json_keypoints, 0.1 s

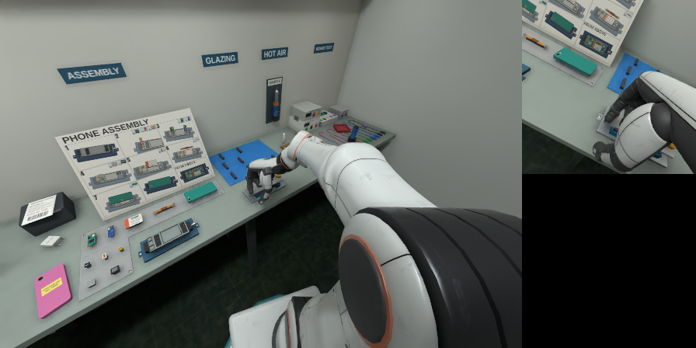R 496 8 56, -8 20 -98, 94 34 0, 25, tips 21 33 176, 22 96 178, 9 62 105, -14 57 94, -31 55 84. Camera 21 132 581, 73 -22 -65, -29 -96 0
{"arm": {"points": [505.1, -16.1, 173.0, 474.5, 0.6, 56.0, 516.9, 16.2, 55.8], "thumb": [21.5, 32.8, 176.2], "index": [22.1, 96.5, 177.8], "middle": [8.9, 62.1, 105.2], "ring": [-13.8, 57.0, 93.9], "little": [-30.6, 55.5, 84.5]}}

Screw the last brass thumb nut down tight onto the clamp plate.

{"arm": {"points": [508.9, -9.4, 172.8, 475.3, 6.0, 55.8, 523.6, 23.8, 55.6], "thumb": [20.7, 33.2, 176.2], "index": [20.0, 108.8, 178.9], "middle": [8.7, 62.2, 105.2], "ring": [-13.8, 57.2, 93.5], "little": [-30.4, 55.4, 84.2]}}
